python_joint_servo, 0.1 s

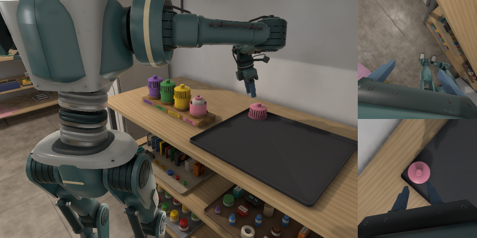R joints 78 71 -95 84 -110 74 -88, 468 -525 119, 7 -28 -96, -96 -28 1, 44. L joints -21 116 22 137 -74 72 -126, 302 284 257, 0 0 -100, 0 -100 0, 110. Torso joints 475. Base. Camera -576 -379 502, 88 16 -45, 16 -99 -2
right.servo_j([1.366, 1.235, -1.658, 1.465, -1.917, 1.291, -1.534])
right.gripper.move(0.044)
left.servo_j([-0.372, 2.018, 0.379, 2.393, -1.300, 1.251, -2.198])
left.gripper.move(0.110)
torso.move(0.475)
base.move(0.000, 0.000, 0.000)

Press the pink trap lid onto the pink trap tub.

right.servo_j([1.332, 1.236, -1.655, 1.355, -1.896, 1.223, -1.631])
left.servo_j([-0.372, 2.017, 0.378, 2.393, -1.301, 1.251, -2.198])
